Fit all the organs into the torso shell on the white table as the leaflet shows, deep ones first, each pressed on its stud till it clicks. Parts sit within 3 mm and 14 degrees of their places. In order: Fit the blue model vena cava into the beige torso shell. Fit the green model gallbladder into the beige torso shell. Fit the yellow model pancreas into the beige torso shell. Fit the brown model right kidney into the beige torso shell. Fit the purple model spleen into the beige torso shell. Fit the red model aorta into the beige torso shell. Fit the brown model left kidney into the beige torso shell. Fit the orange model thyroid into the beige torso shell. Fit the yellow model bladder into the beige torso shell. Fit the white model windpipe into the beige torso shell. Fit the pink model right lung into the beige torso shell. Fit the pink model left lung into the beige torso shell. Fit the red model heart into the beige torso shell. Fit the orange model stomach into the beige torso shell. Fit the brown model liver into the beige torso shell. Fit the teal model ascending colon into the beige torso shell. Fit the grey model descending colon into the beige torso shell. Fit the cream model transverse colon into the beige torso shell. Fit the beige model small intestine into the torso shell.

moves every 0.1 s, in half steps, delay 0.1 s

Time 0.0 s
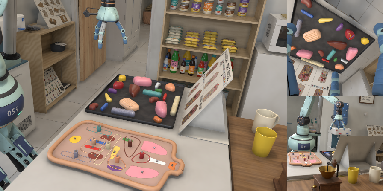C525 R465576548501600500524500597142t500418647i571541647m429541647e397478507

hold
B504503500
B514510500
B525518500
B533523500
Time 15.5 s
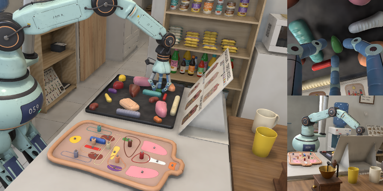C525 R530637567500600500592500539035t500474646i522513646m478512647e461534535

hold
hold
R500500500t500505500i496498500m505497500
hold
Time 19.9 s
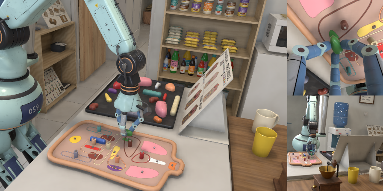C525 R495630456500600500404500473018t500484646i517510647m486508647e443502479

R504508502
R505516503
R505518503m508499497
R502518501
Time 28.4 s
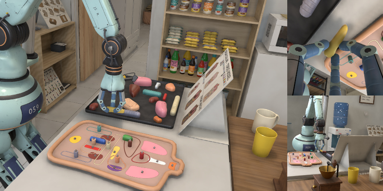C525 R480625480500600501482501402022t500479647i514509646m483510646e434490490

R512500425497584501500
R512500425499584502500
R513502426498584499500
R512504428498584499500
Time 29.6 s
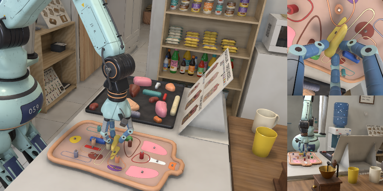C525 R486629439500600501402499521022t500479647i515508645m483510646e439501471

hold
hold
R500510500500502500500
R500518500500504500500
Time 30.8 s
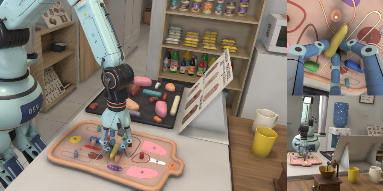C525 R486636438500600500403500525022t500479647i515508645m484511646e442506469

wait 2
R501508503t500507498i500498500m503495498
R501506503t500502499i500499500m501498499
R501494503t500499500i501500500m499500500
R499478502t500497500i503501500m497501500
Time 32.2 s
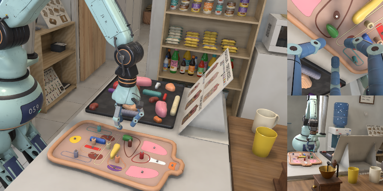C525 R494624460500600500400500493039t500472647i524514646m476514647e440497482

R539500617503452499500
R541500618503452499500
R541500618502450501500
R539500617502450501500
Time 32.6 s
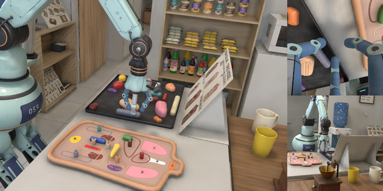C525 R503624487500600500410500457040t500472647i524514646m476514647e444499494

R541500618501450498500
R541500618501452498500
R541504618503452499500
R539506612503452499500
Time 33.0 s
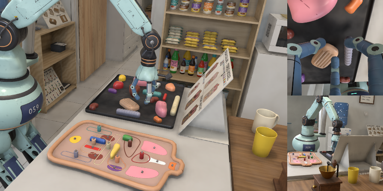C525 R512624513500600499432499427040t500472647i524514646m476514647e448503506

R536510606503456499500
R532514595503462499500
R523514568501472498500
R515510541500482500500
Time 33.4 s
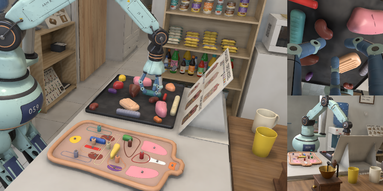C525 R520626536500600500460500408040t500472647i524514646m476514646e453511518

R508506520
R502502505503498499500
hold
hold
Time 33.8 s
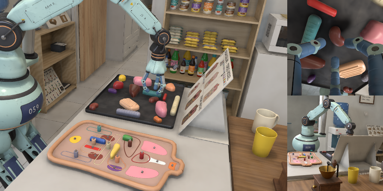C525 R522627542500600500468500405040t500472647i524514646m476514646e455514521

R500520500500506500500
R501538503498512499500
R501542503
R499536502500502500500
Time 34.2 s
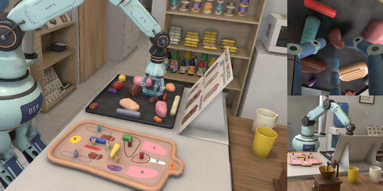C525 R522632542500600500464500407040t500472647i524514646m476514646e456516521

R500526500
R501518498
hold
R500502500
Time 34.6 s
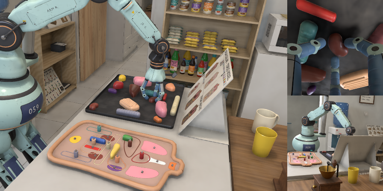C525 R522638542500600500463500407040t500472647i524514646m476514646e458520522

Rt500505500i497498500m504498500
hold
Rt500505500i497498500m504498500
Rt500501500i499500500m501499500
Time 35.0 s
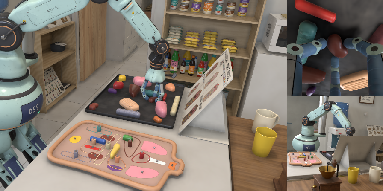C525 R522638542500600500463500407035t500475647i523513646m478513647e458520522

Rt500504498i495497498m505497498
Rt500507497i491495496m509495496
hold
Ri492495497m507496497
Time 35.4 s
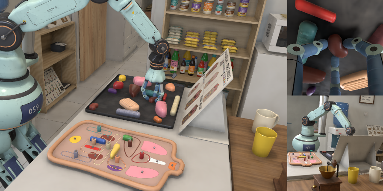C525 R522638542500600500463500407032t500477646i522513646m479512646e458520522

Rm507497497
hold
hold
R492486485500506500500
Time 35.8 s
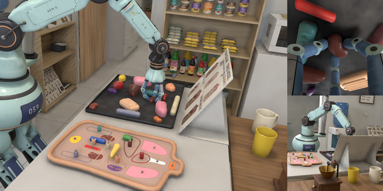C525 R522638542500600500463500407032t500477646i522513646m480512646e458520522

R483468467500512500500
R473452443500518500500
R462444424500524500500
R454456406499530502500
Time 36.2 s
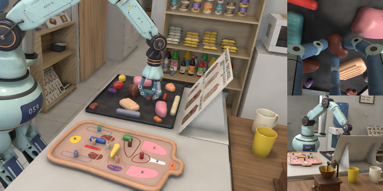C525 R517630533501600500454501411032t500477646i522513646m480512646e455513518

R448476395499534502500
R448492392499534502500
R446498391499536502500
R446500391499536502500
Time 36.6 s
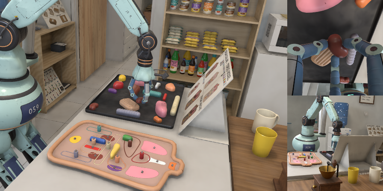C525 R506626510500600500433501426032t500477646i522513646m480511646e447501506

R448500392499536502500m507498498
R447500394499534502500
R448500392500534500500
R447504394497534501500
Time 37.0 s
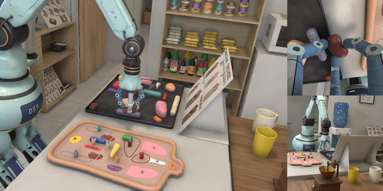C525 R494626486500600501415501447032t500477646i523513646m480512646e441496495

R448506395497534501500
R453510404499530502500
R458514415499528502500
R468514439497520501500
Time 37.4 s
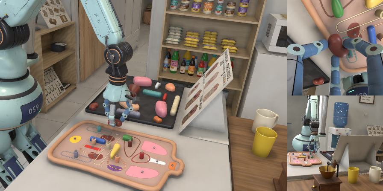C525 R483627464500600501405500469032t500477646i523513646m480512646e437494484

R480510460498514499500
R492504480t500505498i491495496
R498502495
R500500500499500502500
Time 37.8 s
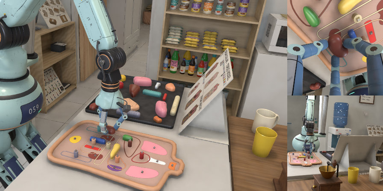C525 R479629456501600500402501478032t500477646i522513646m480512646e436495479

hold
hold
R500510500
R502518501
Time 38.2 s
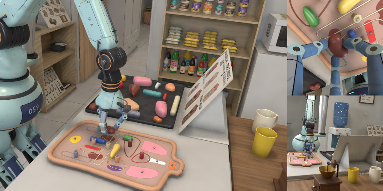C525 R479629456500600500402500478032t500477646i522513646m480512646e436495479

R502520501
R500520500
R500518500
R500516500
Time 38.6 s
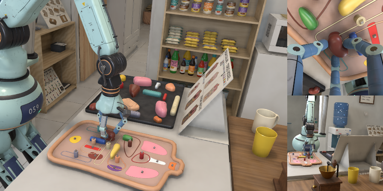C525 R480634456500600500402500478032t500477646i522513646m480512646e439498478

R500512500
R500510500
R500512500
R500514500
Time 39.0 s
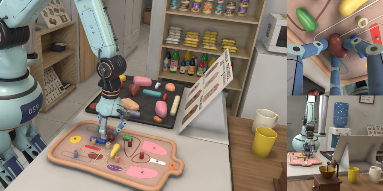C525 R480636457500600500402500478031t500477646i521512645m479511646e440499478

hold
R500512500
Ri494495498m508500497
hold
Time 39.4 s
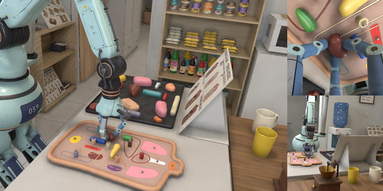C525 R480636457500600499402500478031t500477646i521512644m479511646e440499478

hold
R500514500
hold
R498514499i494496499m508496497
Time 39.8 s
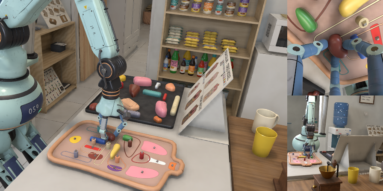C525 R480636457500600498402499478031t500477646i521512644m479512646e440500478

hold
R500514500
hold
R501500498500500500500
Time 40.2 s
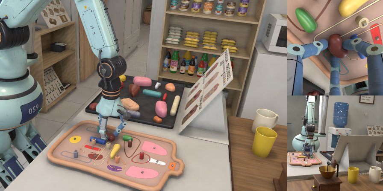C525 R480636456500600498402499478031t500477646i521512644m479511646e440500478

hold
hold
hold
R500500500500500500500
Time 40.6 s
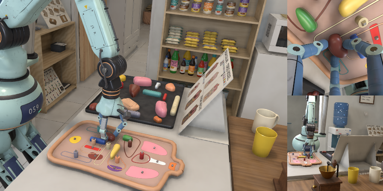C525 R480636456499600498402499478031t500477646i521513645m479511646e440499478

hold
hold
hold
Rm507498498
Rt500502499i497498499m503499499
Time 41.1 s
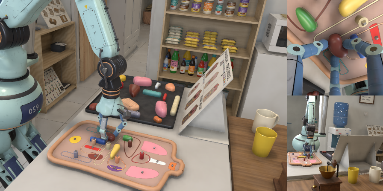C525 R480636456499600497402499478031t500477646i521513646m479511646e440499478

Rt500499500i501500500m499500500
R500496500504500500500
R500490500505500498500
R499474511504496497500
R497452528503492499500t500498500i500501500m499501500
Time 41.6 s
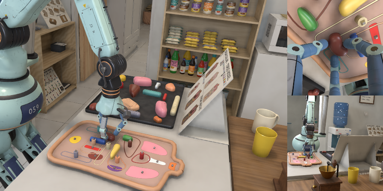C525 R480634457500600500403500478033t500476646i523513646m478511646e439499478

R495448554500488500500i500500501m499502500
R492460581500482500500t500498501m499502501
R493478602502476501500i501500501m499502501
R492492615501472503500t500499500
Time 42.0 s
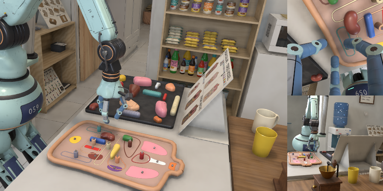C525 R478624471501600500406501466036t500474647i523513647m477513646e433491486

R493500622500470500500
R492500624500470500500
R490500625502470501500
R489500627502468501500
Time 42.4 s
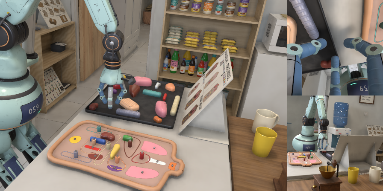C525 R476624501500600499418500443037t500473646i523513647m477513647e431487501

R492500624502470501500
R492502624502470501500
R492504624503470499500
R491504626503470499500
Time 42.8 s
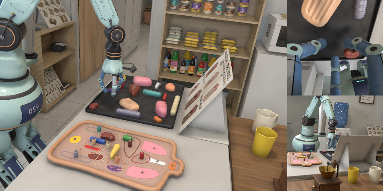C525 R475624525500600499431499428037t500473646i523513647m477513647e431488510

R491508619502472501500
R493514606502474501500
R496516583502480501500
R498514557503486499500
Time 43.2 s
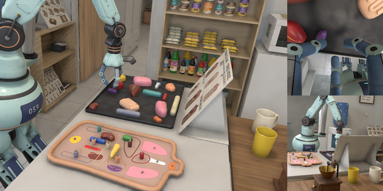C525 R473626550500600499447499415037t500473646i523513647m477513647e433491522

R500508531503492499500
R499502511
R499500502502500501500
hold
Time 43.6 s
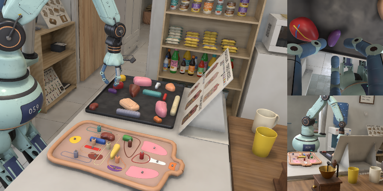C525 R472627556500600500452500413037t500473646i523513647m477513647e434493527

Rt500499500i501501500m499501500
R488504494500498500500t500491500i508505500m492505500
R465510484500496500500
R451514477500494500500
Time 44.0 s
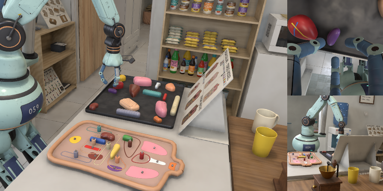C525 R469629554500600500453500412050t500466646i529517647m472517647e433492526

R447514475500494500500
R464518484500496500500
R484530492
R496532498
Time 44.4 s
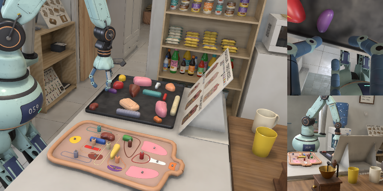C525 R461632551500600500456500410055t500464646i531518647m469518647e432491526

R500522500
R502512501
R503504499
R508502497
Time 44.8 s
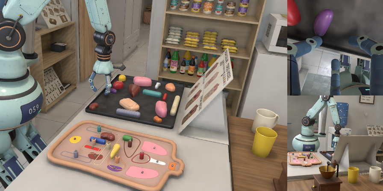C525 R461636551500600500456500410055t500464646i531518647m469518647e436494528

R513500496
R518500496
R518500496
R513500497
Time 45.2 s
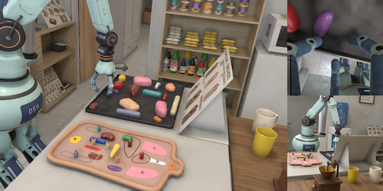C525 R465636550500600500456500410055t500464646i531518647m469518647e437495527

R504500500
R500498500
R500492500
R500486500
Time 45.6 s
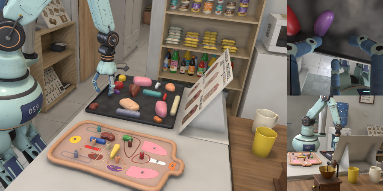C525 R466636550500600500456500410055t500464646i531518647m469518647e437495527

R500480500i498499500m501499500
R512476506t500504501i495497500m504497500
R532476516
R544478523t500505500m504498500
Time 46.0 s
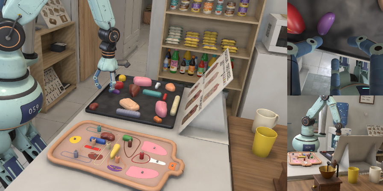C525 R468631551500600500456500410050t500466647i528517647m471517647e435493526

R548480525t500504499i495497499m505497499
R536486518t500502500i499499500m501499500
hold
R502498501
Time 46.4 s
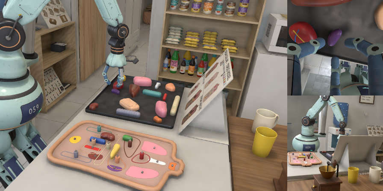C525 R476628555500600500456500410042t500470647i525514647m475514646e436494526

hold
hold
R500512500500502500500
R501532498500506500500
R503540499500508500500
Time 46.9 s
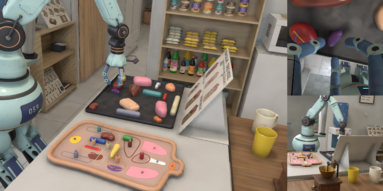C525 R476630555500600500455500411043t500470647i525515647m474515647e438496527

R502538501
R498530499
R498522499
R498514499
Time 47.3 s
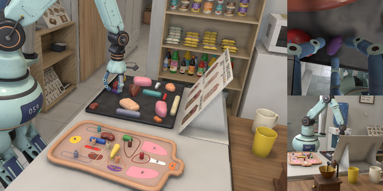C525 R476637555500600500452500412043t500470647i525515647m474515647e441499529

hold
hold
Rt500506500i495497500m505498500
hold
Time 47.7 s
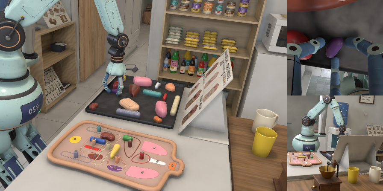C525 R476638555500600500452500412041t500472647i525514647m475514647e442500529

Rt500506500i495497500m505498500
Rt500506500i495497500m505497500
Rt500506500i495497500m504497500
Rt500503499i497498499m502498499
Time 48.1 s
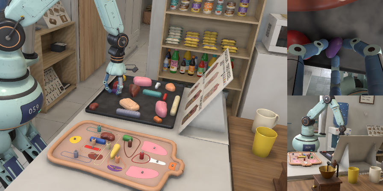C525 R476638555500600500452500412030t500477648i520512648m479512647e442500529

Rt500506497i494496497m506496497
Rt500508496i491494495m509494495
hold
Ri495495497m506494497
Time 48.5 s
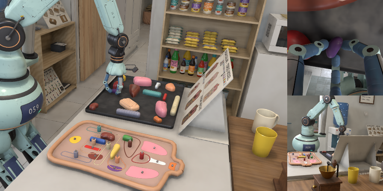C525 R476638555500600500452500412026t500478647i516511646m482513646e442500529

Rt500507497i500497499m503494498
Rt500506498i503498501m501494499
hold
R502496496500498500500t500506497i502497500
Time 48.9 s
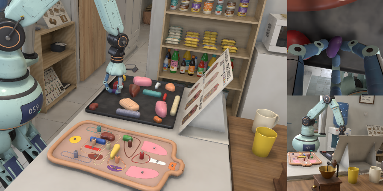C525 R476638555500600500452500412026t500477647i516511646m482512646e442500529

R503484481500488500500t500507497
R504468462500474500500
R507452434502454501500
R509444408502438501500
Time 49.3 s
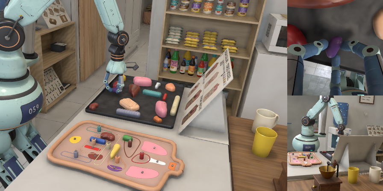C525 R477632546500600500471500404026t500477647i516511645m482512646e438495523

R511454391500426500500t500508497i501496500m502493498
R511472382500418500500t500509497i501495500
R512488380499416502500i500495499m503492497
R513498378500414500500m503492498
